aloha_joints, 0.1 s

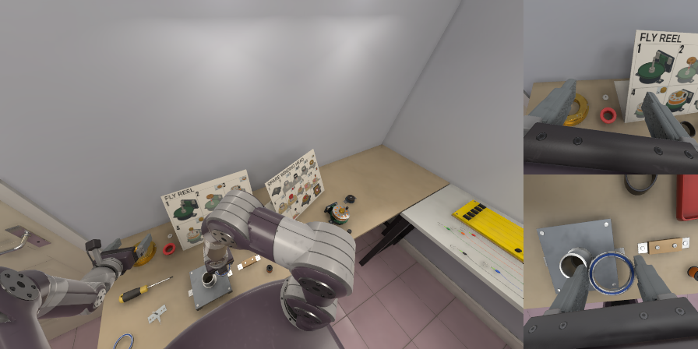R joints -39 6 69 90 -41 10 -104, 323 -8 123, 18 0 -98, 5 -100 0, 64. L joints 25 -3 67 99 -50 -50 -166, 487 248 272, 85 -24 -47, -28 -96 -1, 94. Torso joints 803. Base. Camera 16 -36 884, 65 -33 -69, -45 -89 0
[0.444, -0.058, 1.163, 1.733, -0.868, -0.870, -2.891, 1.00, -0.679, 0.097, 1.196, 1.573, -0.708, 0.171, -1.816, 0.68, 0.803, 0.000, 0.000, 0.000]

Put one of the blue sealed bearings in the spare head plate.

[0.445, -0.066, 1.190, 1.711, -0.873, -0.869, -2.886, 1.00, -0.783, 0.304, 1.017, 1.538, -0.627, 0.159, -1.938, 0.57, 0.806, 0.000, 0.000, 0.000]
